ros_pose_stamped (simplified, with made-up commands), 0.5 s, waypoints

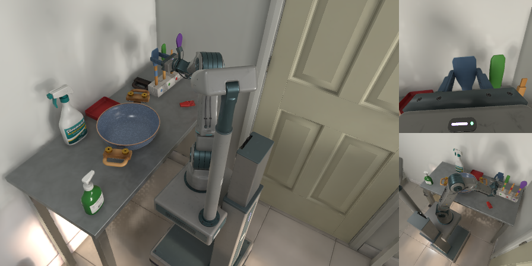R 577 -316 238, 100 2 -3, 2 -100 0, 51. Base. Camera -353 765 1108, 36 -61 -71, -83 -56 6
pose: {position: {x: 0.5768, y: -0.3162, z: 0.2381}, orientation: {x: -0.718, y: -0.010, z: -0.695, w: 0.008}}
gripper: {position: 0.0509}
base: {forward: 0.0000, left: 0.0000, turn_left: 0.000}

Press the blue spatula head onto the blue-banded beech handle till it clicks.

pose: {position: {x: 0.5777, y: -0.3169, z: 0.2243}, orientation: {x: -0.729, y: -0.006, z: -0.685, w: 0.011}}
gripper: {position: 0.0355}
base: {forward: 0.0003, left: 0.0000, turn_left: 0.000}
